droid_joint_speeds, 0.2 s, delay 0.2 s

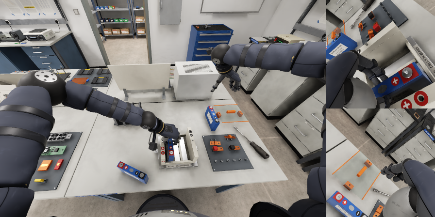R joints 113 38 -123 83 79 -92 119, 610 -350 287, -1 2 -100, 18 -98 -2, 96, tips 15 -12 123, 21 106 124, 4 106 125, -13 107 122, -28 104 102. L joints 95 15 -127 106 76 -19 9, 404 -58 104, 2 1 -100, -4 100 1, 21, tips 15 -27 124, 24 -63 125, 6 -64 125, -10 -43 56, -22 -42 51. Torso joints 866. Base. Camera 129 -4 676, 67 -4 -74, -5 -100 0

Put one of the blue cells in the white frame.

[0.00, 0.00, 0.01, -0.02, 0.05, -0.14, 0.20, 0.00, 0.000, 0.000, 0.000, 0.000, 0.000, 0.000, 0.000, 0.000, 0.000, 0.000, 0.000, 0.000, 0.000, 0.000, 0.000, 0.00, 0.00, 0.00, 0.00, 0.00, 0.00, -0.01, 0.93, 0.000, 0.000, 0.000, 0.000, 0.000, 0.000, 0.000, 0.000, 0.000, 0.000, 0.000, 0.000, 0.000, 0.000, 0.000, 0.000, 0.000, 0.000, 0.00]
